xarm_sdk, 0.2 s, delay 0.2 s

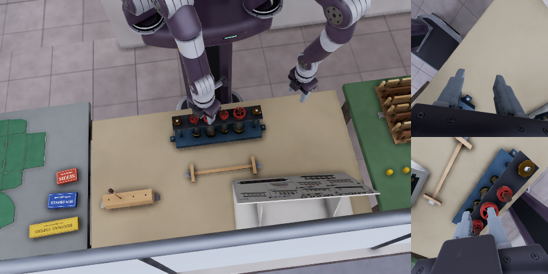R 344 -38 1028, -1 2 -100, -71 -70 -1, 28. L 247 315 930, 0 0 -100, 86 51 0, 50. Base. Camera 921 -52 2162, -41 0 -91, 12 99 -5
right.set_servo_cartesian([344.2, -38.4, 1028.1, -179.4, 1.0, -45.2])
right.set_gripper_position(255)
left.set_servo_cartesian([247.4, 314.7, 929.7, -179.8, 0.0, 120.4])
left.set_gripper_position(450)
base.move(0.0, 0.0, 0.0)

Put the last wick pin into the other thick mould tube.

right.set_servo_cartesian([394.3, -128.8, 1030.0, -179.9, 0.5, -45.2])
right.set_gripper_position(349)
left.set_servo_cartesian([247.8, 315.0, 929.5, -179.8, 0.0, 120.4])
base.move(0.1, -0.2, 0.0)
